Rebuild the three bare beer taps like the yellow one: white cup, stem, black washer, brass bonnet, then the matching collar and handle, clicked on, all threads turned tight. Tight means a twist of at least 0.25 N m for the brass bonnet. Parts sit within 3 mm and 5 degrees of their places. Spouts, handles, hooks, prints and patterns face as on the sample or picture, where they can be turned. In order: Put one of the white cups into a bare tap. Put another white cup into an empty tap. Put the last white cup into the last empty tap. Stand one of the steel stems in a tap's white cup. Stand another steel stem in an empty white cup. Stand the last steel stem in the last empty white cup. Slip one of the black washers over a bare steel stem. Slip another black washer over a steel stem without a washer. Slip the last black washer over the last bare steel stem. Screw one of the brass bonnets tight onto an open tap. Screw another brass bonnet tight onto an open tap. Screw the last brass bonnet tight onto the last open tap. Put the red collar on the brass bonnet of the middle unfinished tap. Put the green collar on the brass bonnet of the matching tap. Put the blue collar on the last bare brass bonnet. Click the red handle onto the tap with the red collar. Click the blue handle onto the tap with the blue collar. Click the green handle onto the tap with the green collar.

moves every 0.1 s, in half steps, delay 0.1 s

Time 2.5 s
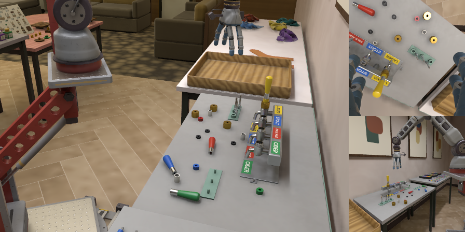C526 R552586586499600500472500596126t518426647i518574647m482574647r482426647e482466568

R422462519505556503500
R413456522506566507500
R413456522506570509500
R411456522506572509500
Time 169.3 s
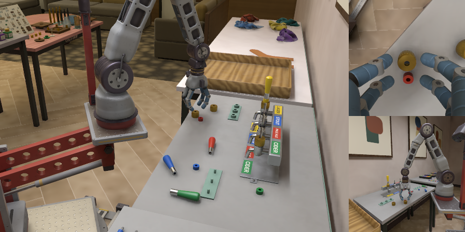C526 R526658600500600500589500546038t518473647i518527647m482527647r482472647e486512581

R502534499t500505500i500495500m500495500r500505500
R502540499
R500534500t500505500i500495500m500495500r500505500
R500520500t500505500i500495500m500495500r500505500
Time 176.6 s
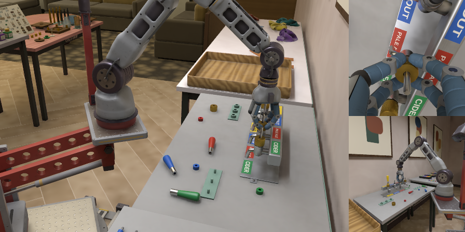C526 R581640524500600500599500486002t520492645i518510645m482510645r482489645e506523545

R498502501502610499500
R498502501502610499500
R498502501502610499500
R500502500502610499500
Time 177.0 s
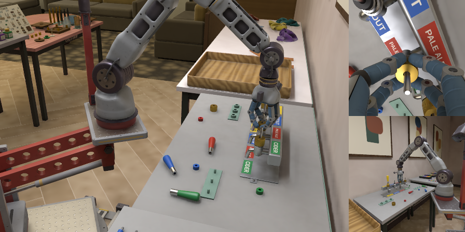C526 R581640524500600500557500418002t520492645i518510645m482510645r482489645e506523545

R500502500502610499500
R500502500502610499500
R500502500500610500500
R500502500500608500500
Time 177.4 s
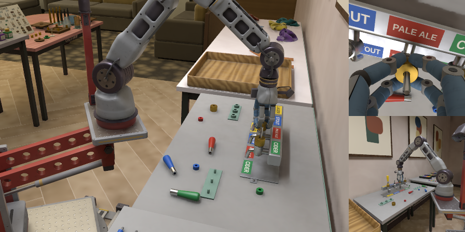C526 R581640524500600500478500403002t520492645i518510645m482510645r482489645e506523545

R500502500501608498500
R500502500501610498500
R500502500500610500500
R500502500500610500500
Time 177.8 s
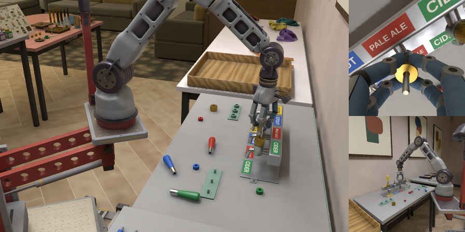C526 R581640524500600500419500441002t520492645i518510645m482510645r482489645e506523545

R500502500500602500500
R500502500500564500500
hold
hold
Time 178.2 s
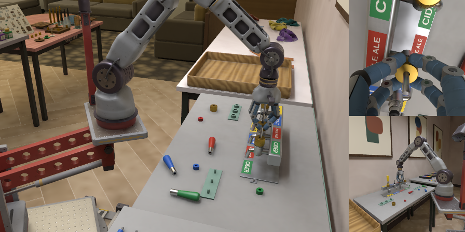C526 R581640524500600500400500507002t520492645i518510645m482510645r482489645e506523545

R500502500500500500500
Rt499510495i500482491m500483492r500518491
R500502500500498500500t499505497i500489494m500489495r500512494
Rt499494500i500501499m500502499r500499499
Rt499487502i500510501m500511502r500490501
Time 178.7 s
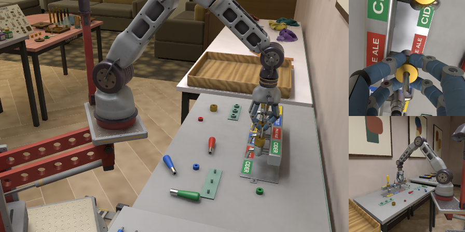C526 R581640524500600500400500507004t520491645i518511645m482510645r482488645e506523545

R500502500499498498500t499486502i500512502m500512502r500489501
Rt498488502i500512502m500513502r500489502
Rt499496501i500506501m500506501r500494501
Rt499500500i500502500m500502500r500499500
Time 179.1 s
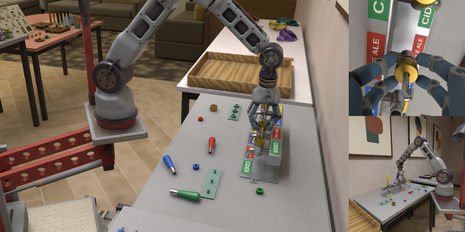C526 R581640524500600500400500506029t519477647i518522647m482522647r482478647e506523545

R500498500500492500500i500499500m500499500r500501500
R500498500500454500500
R500498500498414501500
R500500500498396501500
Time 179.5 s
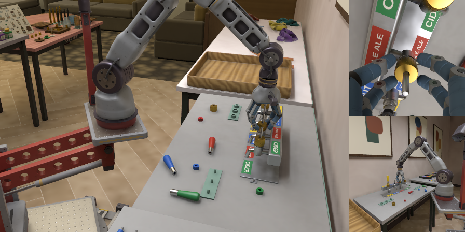C526 R581640524500600500404500473028t518478647i518522647m482522647r482478647e506523545

R500500500500390500500
R500500500500390500500
R500498500498390501500
R500498500498388501500
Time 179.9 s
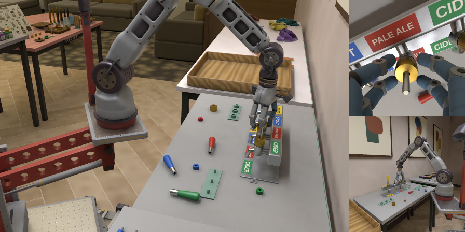C526 R581640524500600500446500416028t518478647i518522647m482522647r482478647e506523545

R500500500500388500500
R500500500500390500500
R500500500500390500500
R500500500498388501500
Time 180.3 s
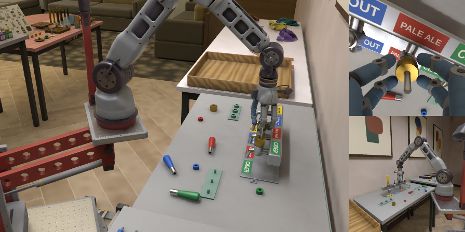C526 R581640524500600500537500407028t518478647i518522647m482522647r482478647e506523545

R500500500498388501500
R500500500500390500500
R500500500500390500500
R500500500498390501500
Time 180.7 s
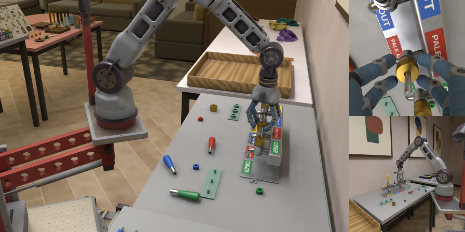C526 R581640524500600500594500465028t518478647i518522647m482522647r482478647e506523545

R500500500498388501500
R500500500500388500500
R500500500500390500500
R500500500498390501500
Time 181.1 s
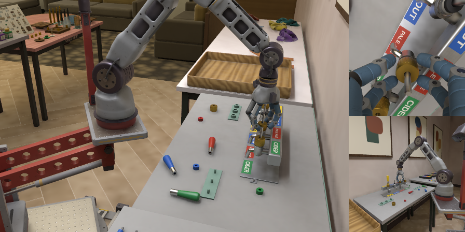C526 R581640524500600500589500546028t518478647i518522647m482522647r482478647e506523545

R500500500498388501500
R500500500499388502500
R500500500500390500500
R502502499500390500500
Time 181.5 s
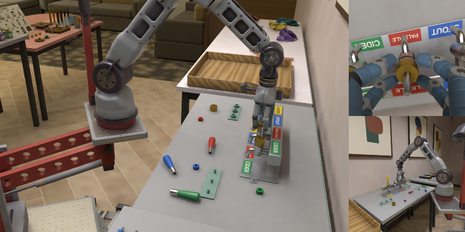C526 R581640524500600500534500594028t518478647i518522647m482522647r482478647e506523545

R500500500498390501500
R500500500498388501500
R500500500500388500500
R500500500500390500500
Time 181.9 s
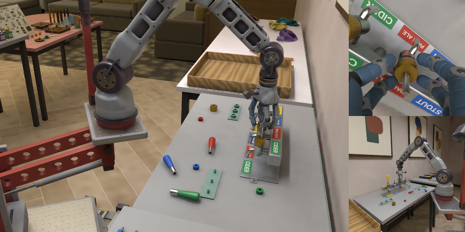C526 R581640524500600500444500583028t518478647i518522647m482522647r482478647e506523545

R500500500500398500500
R500500500498436501500
R500500500498476501500
R500500500500496500500
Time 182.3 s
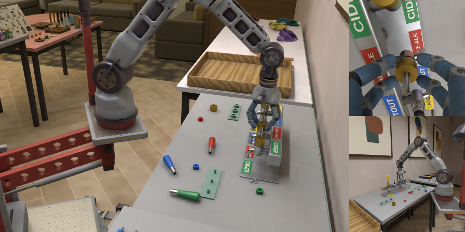C526 R581640524500600500411500546028t518478647i518522647m482522647r482478647e506523545

hold
R500500500t500502500i500498500m500498500r500502500
R500500500500502500500t500505500i500495500m500495500r500505500
Ri500495500m500495500r500505500
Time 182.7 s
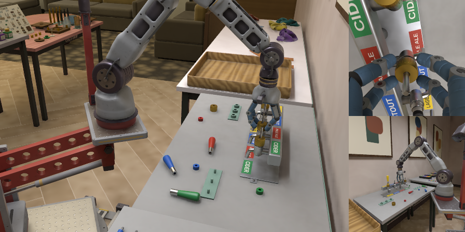C526 R581640524500600500412500547025t518480647i518520647m482521647r482480647e506523545

R500500500500502500500t500505500i500495500m500495500r500505500
Rt500505500i500495500m500495500r500505500
Rt500505500i500495500m500495500r500505500
Rt500505500i500495500m500495500r500505500
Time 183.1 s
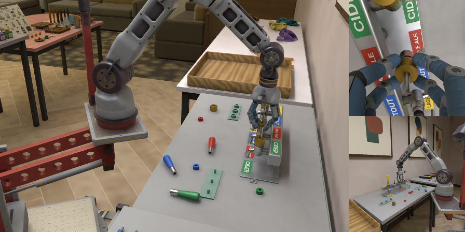C526 R581640524500600500412500548014t518485647i518515647m482516647r482484647e506523545

Rt500501499i500498499m500498499r500502499
R500500500500508500500t500507497i500491496m500490496r500510496
R500500500500546500500t500512494i500483492m500482491r500518491
R500500500500586500500t500516493i500479490m500477489r500522489
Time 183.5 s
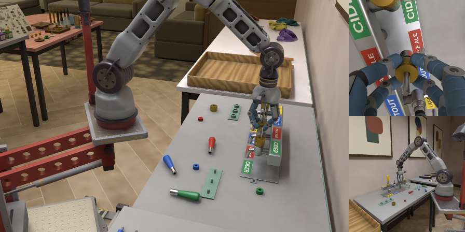C526 R581640524500600500416500554009t518487646i518512646m482513646r482487646e506523545

R500500500502604499500t500513494m500480490
R500498500502608499500
R500498500500610500500
R500498500500612500500
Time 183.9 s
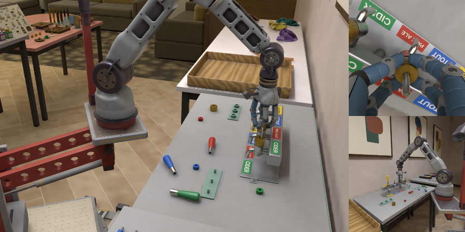C526 R581640524500600500488500599003t519491645i518510645m482511645r482489645e506523545

R500498500500612500500
R499498498500612500500
R499498498500610500500
R500498500499610498500
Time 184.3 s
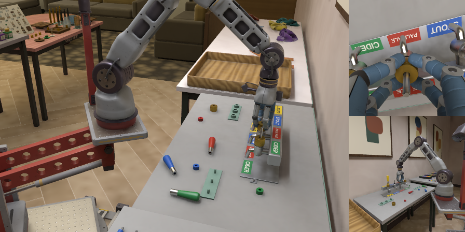C526 R581640524500600500566500575003t519491645i518510645m482511645r482489645e506523545

R498498501499612498500
R498498499502612499500
R499498498502610499500
R500498500500610500500
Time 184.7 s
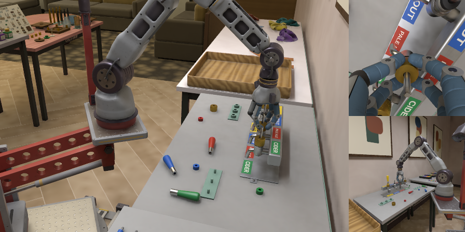C526 R581640524500600500599500512003t519491645i518510645m482511645r482489645e506523545

R498498501500612500500
R498498501502612499500
R498498501502610499500
R498498501500610500500
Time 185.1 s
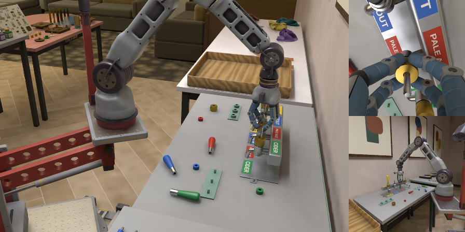C526 R581640524500600500568500427003t519491645i518510645m482511645r482489645e506523545

R498498501500612500500
R498498501502612499500
R498498501502610499500
R498498501500610500500
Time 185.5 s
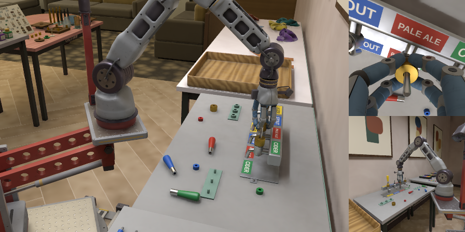C526 R581640524500600500491500400003t519491645i518510645m482511645r482489645e506523544

R498498501500612500500
R498498501502612499500
R500498500502610499500
R500498500500610500500
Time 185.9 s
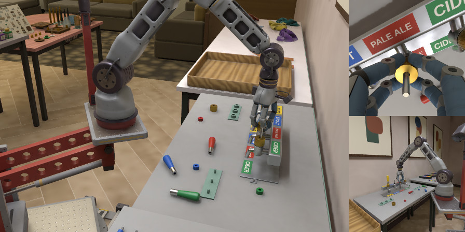C526 R581640524500600500427500432003t519491645i518510645m482510645r482489645e506523544

R500498500500610500500
R500498500500604500500
R500498500500566500500
hold
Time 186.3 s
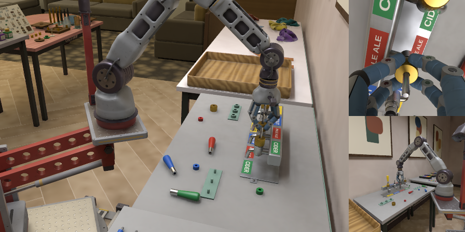C526 R581640524500600500400500502003t519491645i518510645m482511645r482489645e506523545

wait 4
R500496500
hold
hold
Rt499505498i500491496m500490496r500510496
R500496500500498500500t500499500i500499500m500499500r500501500
Ri500501500m500501500r500499500
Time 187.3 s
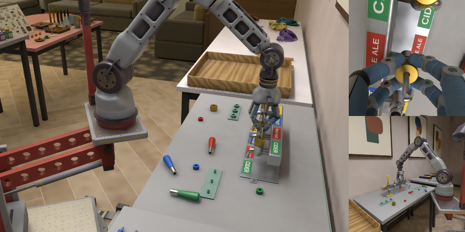C526 R581640524500600500400500506004t519490645i518510645m482511645r482488646e506523545

hold
Rt500500499i500500499m500500499r500500499
Rt500499499i500501499m500501499r500499499
Rt500495500i500505500m500505500r500496500
R500498500500492500500t499490501i500510500m500509500r500491500
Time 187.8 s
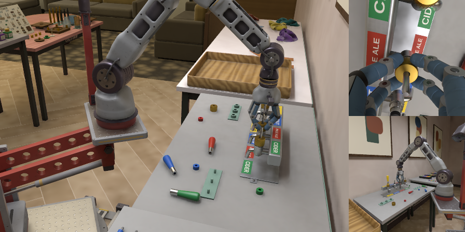C526 R581640524500600500400500505011t520487645i518514646m482514645r482485646e506523545

R500498500500456500500t498489502i500511501m500510501r500490501
R500500500500416500500t499494501i500507501m500507501r500494501
R500502500500394500500i500502501m500502501r500499501
R500502500500390500500r500501500
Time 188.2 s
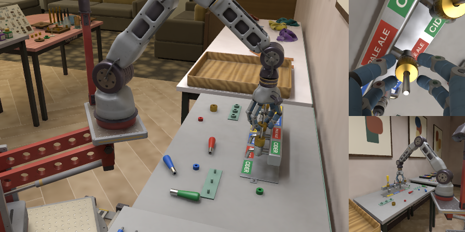C526 R581640524500600500412500453029t518478646i518523647m482523646r482477647e506523545

R500502500500390500500
R500502500500390500500m500499500
R500500500500388500500
R500500500498388501500
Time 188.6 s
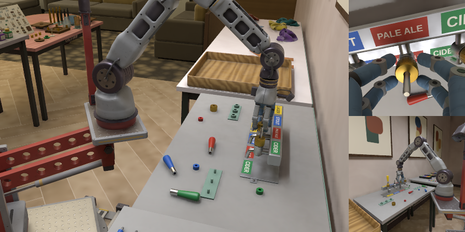C526 R581640524500600500476500403028t519478646i518522647m482522647r482478646e506523544

R500500500498390501500
R500500500500390500500
R500500500500390500500
R500500500500390500500
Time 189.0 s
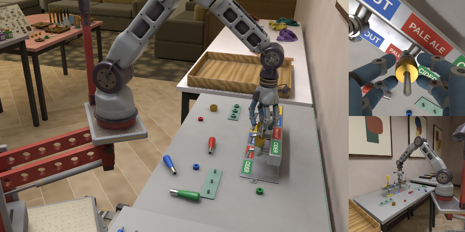C526 R581640524500600500555500417028t519478646i518522647m482522647r482478646e506523545

R500500500500388500500
R499500498500388500500
R500500500500390500500
R500500500498390501500
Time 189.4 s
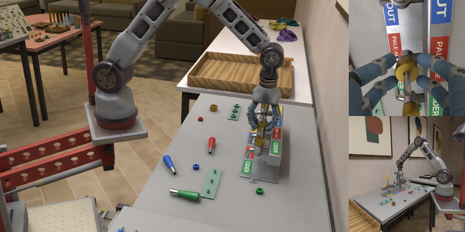C526 R581640524500600500599500486028t519478646i518522647m482522647r482478646e506523544

R500500500498390501500
R500500500500390500500
R500500500500388500500
R498500501498388501500
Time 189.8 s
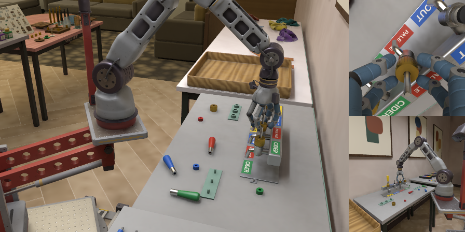C526 R581640524500600500583500555028t519478646i518522647m482522647r482478646e506523545

R498500501498390501500
R500500500500390500500
R500500500500390500500
R500500500498390501500
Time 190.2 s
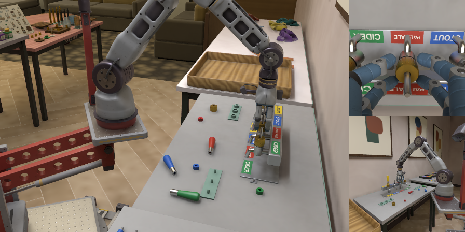C526 R581640524501600500504500600028t519478646i518522647m482522647r482478646e506523544

R500500500498388501500
R500500500498388501500
R500500500500390500500
R500500500500398500500
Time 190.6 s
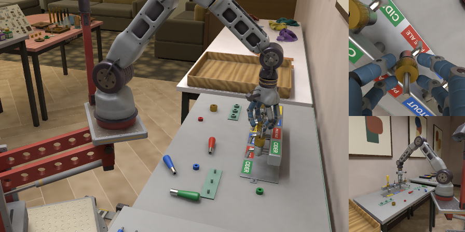C526 R581640524500600500428500570028t519478646i518522647m482522647r482478646e506523545

R500500500500436500500
R500500500500476500500
hold
hold
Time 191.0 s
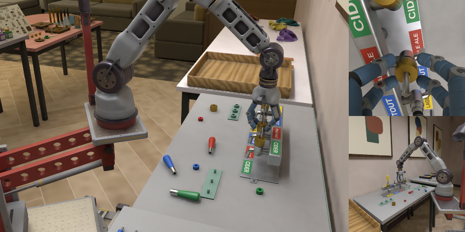C526 R581640524500600501411500546028t519478646i518522647m482522647r482478646e506523544

hold
hold
hold
R501502502
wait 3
R500500500500502500500t500503500i500496500m500497500r500503500
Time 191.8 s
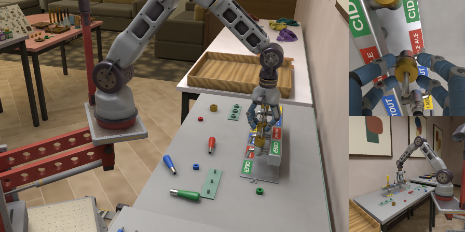C526 R581640524500600501411500546028t519478646i518522647m482522647r482478646e506523544

Rt500504500i500494500m500495500r500505500
R500500500500502500500t500504500m500495500
Rt500504500i500494500m500495500r500505500
Rt500504500i500494500m500495500r500505500
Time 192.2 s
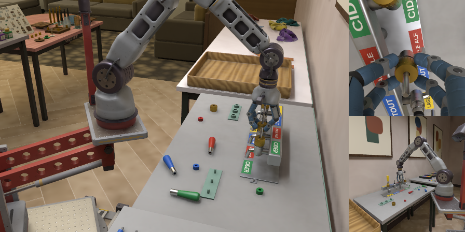C526 R581640524500600501412500548018t519482646i518516647m482517647r482483646e506523544

Rt500504500i500494500m500495500r500505500
Rt500504500i500495499m500495500r500505500
R500500500500508500500t500501500i500497499m500499500r500501500
R500500500500546500500t500505497i500490495m500491496r500509496
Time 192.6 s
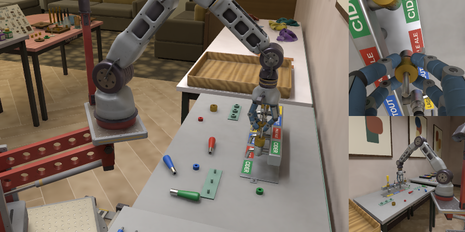C526 R581640524500600500413500550012t519485647i518513647m482514647r482486647e506523544

R500500500500586500500t500511495i500482492m500483492r500517492
R500500500500604500500t500512495i500481491m500481491r500518492
R499500498500610500500t500509497i500484493m500485494r500515494
R499498498500610500500t499509496i500482492m500484493r500517492
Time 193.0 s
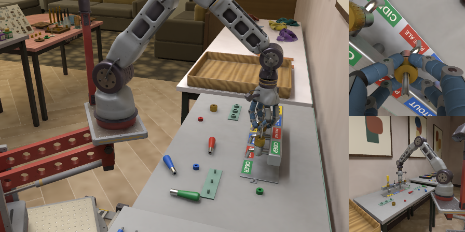C526 R581641524500600500468500595005t519489645i518510646m482510645r482489646e506523545

R499498498502610499500t499510496i500480491m500482492r500519491
R499498498502612499500t499511495i500479489m500481490r500520490
R499498498500612500500
R499498498500610500500t499510495
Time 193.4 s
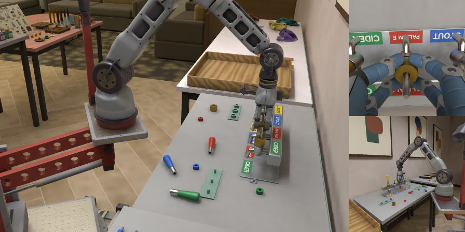C526 R581641524500600500540500592004t519490645i518510646m482510645r482489646e506523545

R498498499502612499500
R498498499502612499500
R498498499502610499500
R498498499500610500500
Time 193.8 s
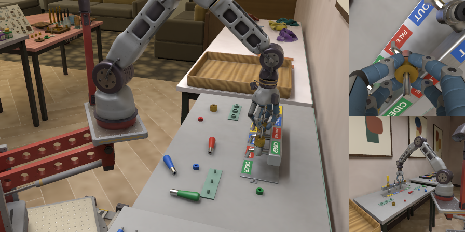C526 R581641524500600500597500522004t519490645i518510646m482510645r482489645e506523544

R498498501501612502500
R498498501502612499500
R498498501502612499500
R498498501502612499500
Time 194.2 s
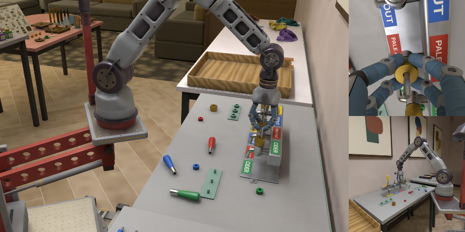C526 R581641524500600500587500451004t519490645i518510646m482510645r482489645e506523544

R498498501500610500500
R498498501500610500500
R498498501502612499500
R498498501502612499500
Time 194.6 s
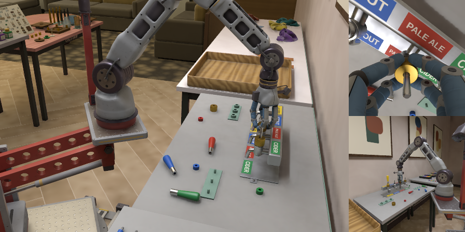C526 R581641524500600500511500401004t519490645i518510646m482510645r482489645e506523544

R498498501500610500500
R501498502500610500500
R501498502500612500500
R500498500501612498500
